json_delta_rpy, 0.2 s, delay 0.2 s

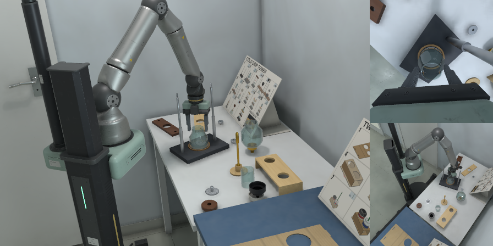R 402 -193 109, -8 -2 -100, 17 -98 0, 64. Base. Camera -1237 -926 954, 82 40 -41, 40 -91 -9

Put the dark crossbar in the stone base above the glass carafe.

{"arm": {"position": {"x": 7.5, "y": 11.6, "z": 23.9}, "rotation": {"roll": 0.3, "pitch": 0.4, "yaw": 1.9}}}
